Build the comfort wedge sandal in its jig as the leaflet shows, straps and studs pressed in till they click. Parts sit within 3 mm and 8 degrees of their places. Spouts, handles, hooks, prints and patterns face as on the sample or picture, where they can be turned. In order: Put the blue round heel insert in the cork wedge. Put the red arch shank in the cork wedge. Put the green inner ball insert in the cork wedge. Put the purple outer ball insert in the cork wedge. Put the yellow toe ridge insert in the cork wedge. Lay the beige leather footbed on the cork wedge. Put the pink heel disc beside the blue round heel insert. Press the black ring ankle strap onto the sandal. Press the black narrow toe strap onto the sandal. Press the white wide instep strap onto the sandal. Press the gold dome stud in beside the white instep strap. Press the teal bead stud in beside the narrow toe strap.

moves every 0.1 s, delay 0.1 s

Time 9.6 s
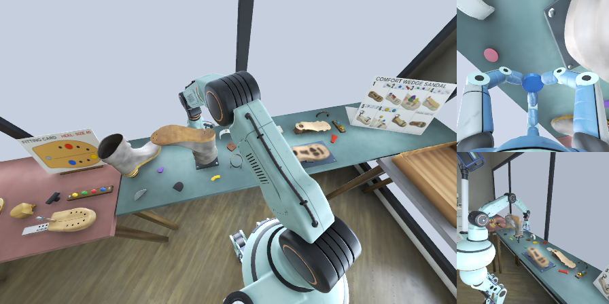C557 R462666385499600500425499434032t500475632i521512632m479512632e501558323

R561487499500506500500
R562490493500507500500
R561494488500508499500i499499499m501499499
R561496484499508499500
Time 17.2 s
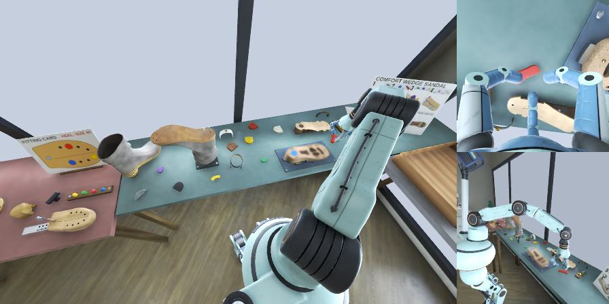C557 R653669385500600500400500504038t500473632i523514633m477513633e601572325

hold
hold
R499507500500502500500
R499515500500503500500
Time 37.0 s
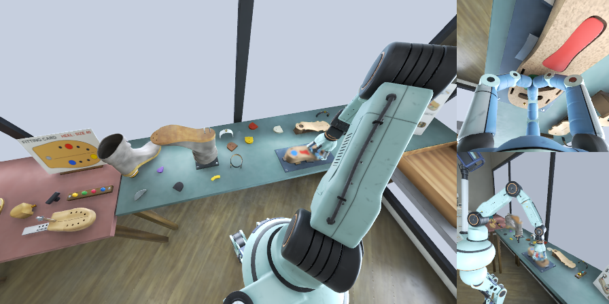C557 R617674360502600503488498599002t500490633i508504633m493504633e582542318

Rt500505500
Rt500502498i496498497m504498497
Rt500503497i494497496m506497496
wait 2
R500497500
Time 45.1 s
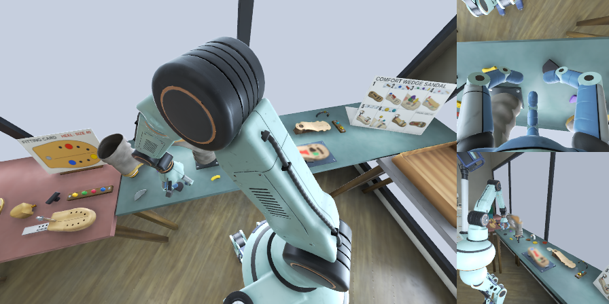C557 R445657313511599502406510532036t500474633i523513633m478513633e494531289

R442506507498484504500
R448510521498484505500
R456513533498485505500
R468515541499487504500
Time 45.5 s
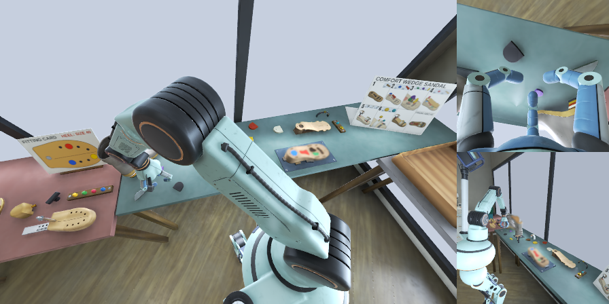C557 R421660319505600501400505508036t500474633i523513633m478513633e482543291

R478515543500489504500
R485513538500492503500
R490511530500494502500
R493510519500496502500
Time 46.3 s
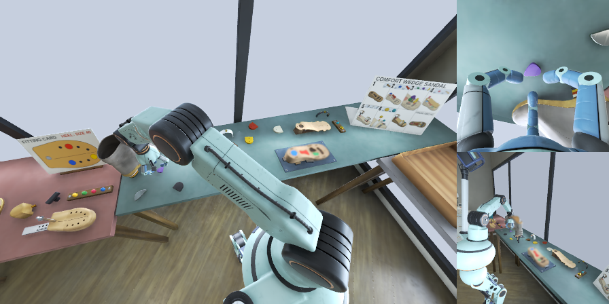C557 R410669339500600500400500491036t500474633i523513633m478513633e476563302

hold
hold
R500507499500502500500
R500515498500504500500
R500521498500504501500
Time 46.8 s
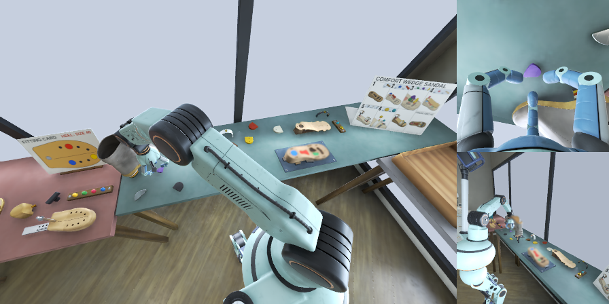C557 R410671339500600500400500493036t500474633i523513633m478513633e475564302

R499524499500504501500
R500520500
R500512500
hold
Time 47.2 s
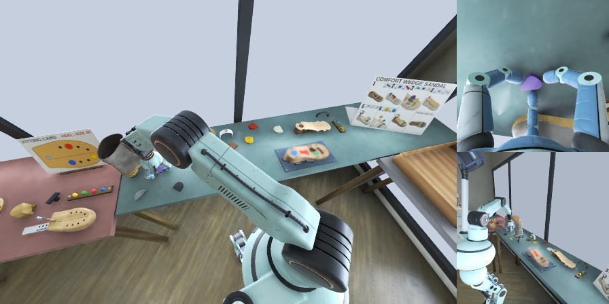C557 R410680339499600500400499498036t500474633i523513633m478513633e474569302

hold
R500502500t500499500
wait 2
R500500500t500504501i496498501m504498501
hold
R500500500t500504500i496498500m504498500
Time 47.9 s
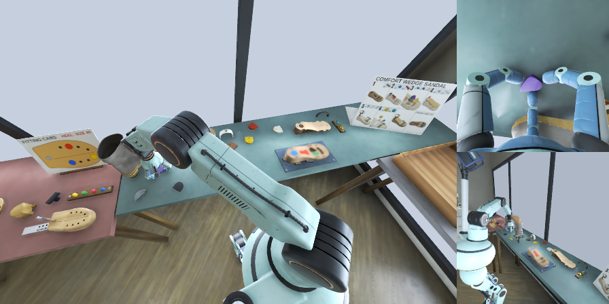C557 R410680339499600500400499498032t500476633i521512633m479512633e473570303

Rt500504500i495497500m505498500
Rm505498500
Rt500503500i496497500m504497500
Rt500500499i498499498m502499498
hold
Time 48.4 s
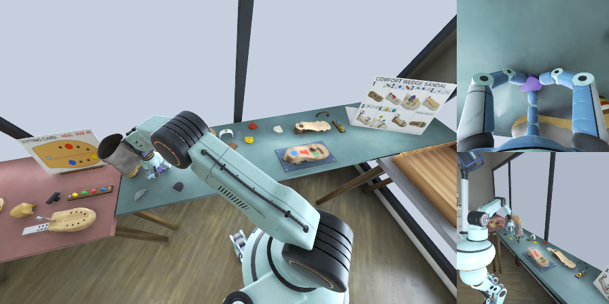C557 R410680339499600500400499497024t500480633i518510633m483510633e473570303

hold
hold
hold
R501492499
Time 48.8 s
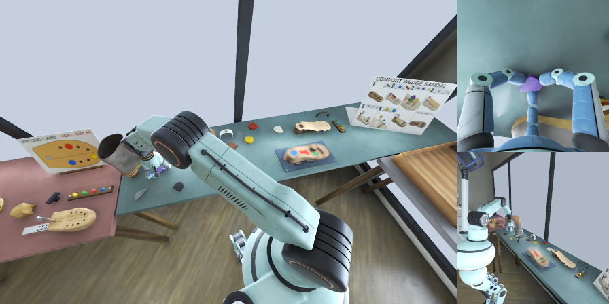C557 R410680339499600500400499497024t500479632i517510632m483510632e473570303

R504484496500501500500
R514477486500505500500
R525474474500509500500
R534473465500512500500
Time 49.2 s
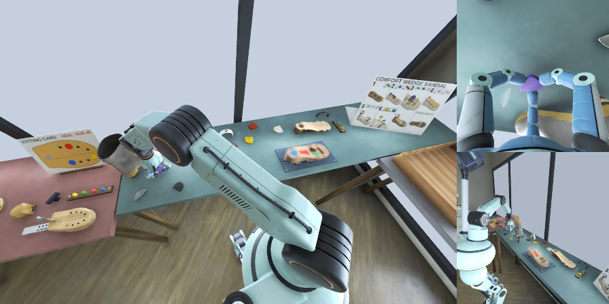C557 R413674336499600500400499501025t500479632i517510632m483510632e476562301

R540474461500513499500
R546476465500514499500
R551479473499515499500
R557482485499515499500
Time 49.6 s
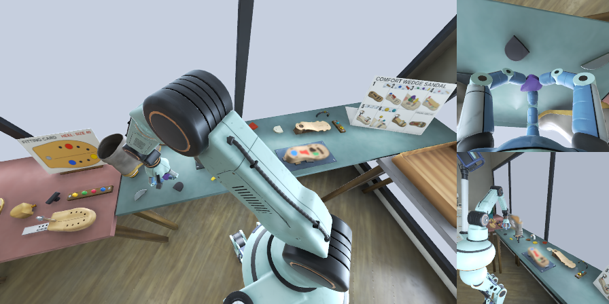C557 R430663321499600501402499520025t500479632i517510632m483510632e487540293

R561486496500514499500
R562491505500513499500m501499499
R562494512499513499500
R562496518499512499500
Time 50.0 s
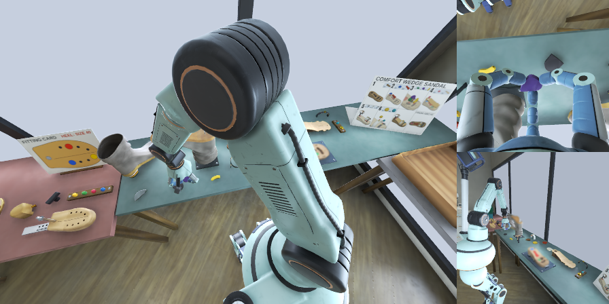C557 R455657317499600501408499540025t500479632i517510632m483510632e502526290

R561498521500511499500i499499500
R560499523500511499500
R560499525500511499500
R560499525500510499500
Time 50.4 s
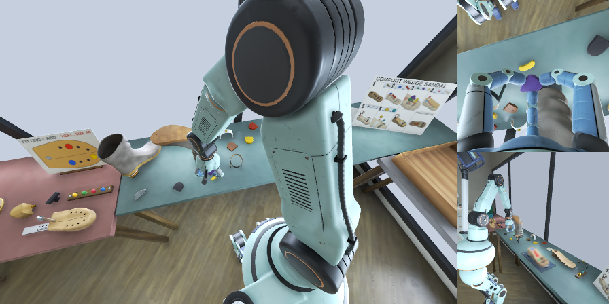C557 R482656326499600500417499555025t500479632i518510632m483509632e516520292

R560499525500510499500i498499499m501499500
R560499526501511499500
R560500526501511499500
R560500525500510499500
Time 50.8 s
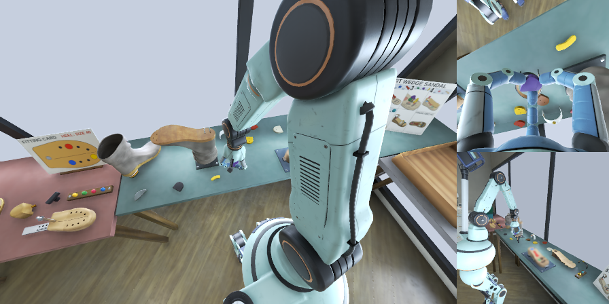C557 R511655337499600501428499570025t500479632i517510632m482509632e530518296

R560500526500510499500
R561500526500510499500
R560500525500510499500
R561500526501511499500
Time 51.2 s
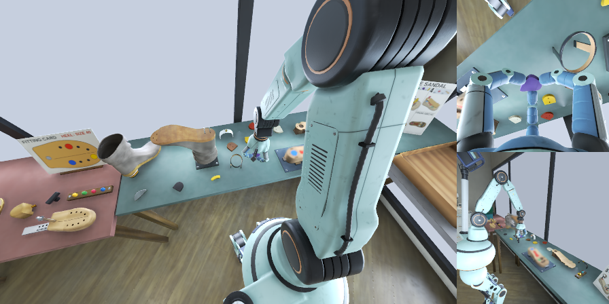C557 R534655346499600500438499578025t500479632i517510632m482509632e538519300

R561500525501511499500
R561501524500510499500
R561503523500510499500
R562505522501510499500
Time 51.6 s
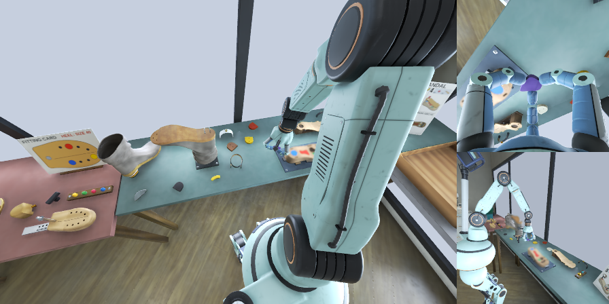C557 R561655357499600501451499587025t500479632i517510632m482509632e549522306

R563507520501510499500
R563511515500510499500
R563514512500510499500
R558516508501509499500
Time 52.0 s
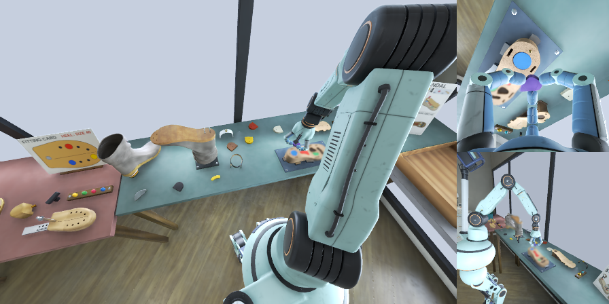C557 R591659365499600501467499594025t500479632i517510632m482509632e567532315

R551518504501507499500
R541519502500506499500
R530518502500504499500
R517515502
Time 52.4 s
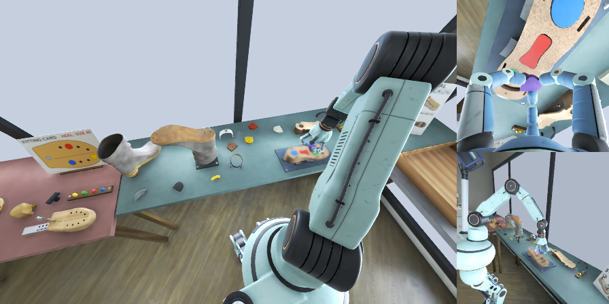C557 R610665366500600501476499597025t500479632i517510632m482509632e576538318

R507511501501501500500
hold
R500502500
R500500500500500499500
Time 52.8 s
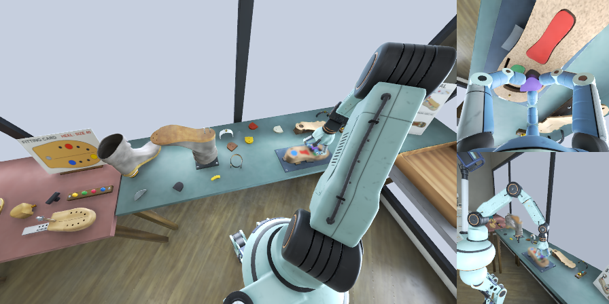C557 R614670367500600502478498598025t500479632i517510632m482509632e580542320

hold
R499500500
hold
Ri499499499m502500499
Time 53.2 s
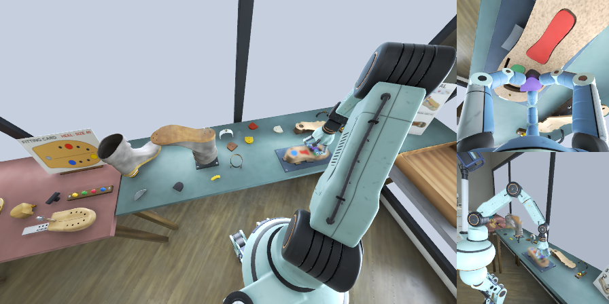C557 R614670367500600502478498598025t500479632i517510632m482509632e579542320

hold
hold
R499504500500498500500
R499507500500496499500
